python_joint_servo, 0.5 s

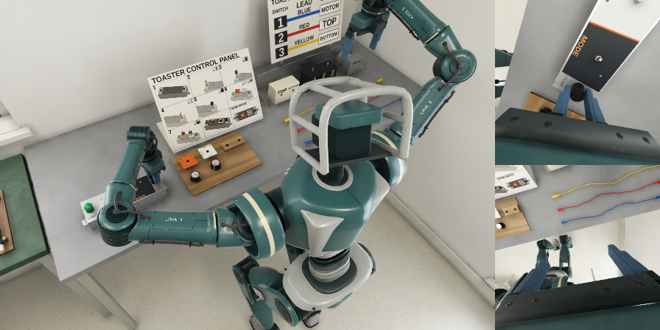R joints -5 138 36 82 -41 115 -158, 336 -344 431, 0 0 -100, 0 -100 0, 110. L joints 112 66 -114 100 -82 85 -39, 452 362 80, 0 0 -100, 95 32 0, 26. Torso joints 327. Base. Camera -277 458 1016, 52 -34 -78, -51 -86 4
right.servo_j([-0.080, 2.400, 0.626, 1.432, -0.715, 2.013, -2.762])
right.gripper.move(0.110)
left.servo_j([1.959, 1.148, -1.981, 1.744, -1.427, 1.487, -0.684])
left.gripper.move(0.026)
torso.move(0.327)
base.move(0.000, 0.000, 0.000)

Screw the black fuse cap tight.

right.servo_j([-0.080, 2.402, 0.627, 1.429, -0.714, 2.015, -2.763])
left.servo_j([1.950, 1.149, -1.969, 1.744, -1.431, 1.493, -1.287])
left.gripper.move(0.000)
